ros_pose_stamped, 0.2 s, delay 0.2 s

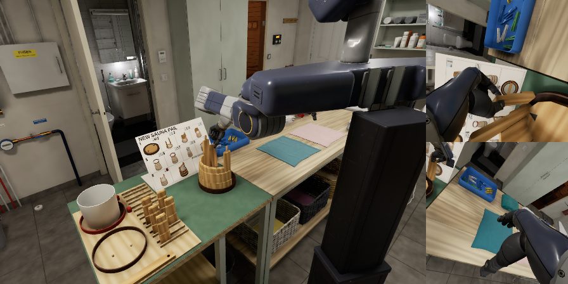R 500 -200 1232, 0 0 -100, 95 30 0, 96, tips 15 -12 123, 21 106 124, 4 106 125, -13 107 122, -28 104 102. L 662 227 1043, -19 43 -88, -98 -3 19, 1, tips 15 -35 124, 16 -57 125, 7 -45 63, -10 -42 56, -22 -42 51. Base. Camera -480 456 1645, 88 -17 -45, -21 -98 -4
right_pose: {position: {x: 0.5003, y: -0.2003, z: 1.2321}, orientation: {x: 0.592, y: 0.806, z: -0.001, w: 0.001}}
right_gripper: {position: 0.0960}
right_thumb: {thumb_x: 0.0150, thumb_y: -0.0120, thumb_z: 0.1231}
right_index: {index_x: 0.0211, index_y: 0.1057, index_z: 0.1242}
right_middle: {middle_x: 0.0040, middle_y: 0.1063, middle_z: 0.1253}
right_ring: {ring_x: -0.0125, ring_y: 0.1067, ring_z: 0.1216}
right_little: {little_x: -0.0281, little_y: 0.1044, little_z: 0.1022}
left_pose: {position: {x: 0.6624, y: 0.2266, z: 1.0426}, orientation: {x: -0.681, y: 0.692, z: 0.226, w: 0.088}}
left_gripper: {position: 0.0005}
left_thumb: {thumb_x: 0.0151, thumb_y: -0.0352, thumb_z: 0.1243}
left_index: {index_x: 0.0159, index_y: -0.0568, index_z: 0.1253}
left_middle: {middle_x: 0.0069, middle_y: -0.0447, middle_z: 0.0628}
left_ring: {ring_x: -0.0105, ring_y: -0.0421, ring_z: 0.0560}
left_little: {little_x: -0.0218, little_y: -0.0415, little_z: 0.0510}
base: {forward: 0.0000, left: 0.0000, turn_left: 0.000}

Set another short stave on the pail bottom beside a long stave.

right_pose: {position: {x: 0.5003, y: -0.2003, z: 1.2321}, orientation: {x: 0.592, y: 0.806, z: -0.002, w: 0.001}}
left_pose: {position: {x: 0.6516, y: 0.2297, z: 1.0434}, orientation: {x: -0.677, y: 0.691, z: 0.234, w: 0.101}}
left_gripper: {position: 0.0000}
left_thumb: {thumb_x: 0.0161, thumb_y: -0.0436, thumb_z: 0.1216}
left_index: {index_x: 0.0169, index_y: -0.0478, index_z: 0.1223}
left_ring: {ring_x: -0.0103, ring_y: -0.0420, ring_z: 0.0560}
left_little: {little_x: -0.0213, little_y: -0.0415, little_z: 0.0509}
base: {forward: 0.0000, left: -0.0001, turn_left: 0.000}
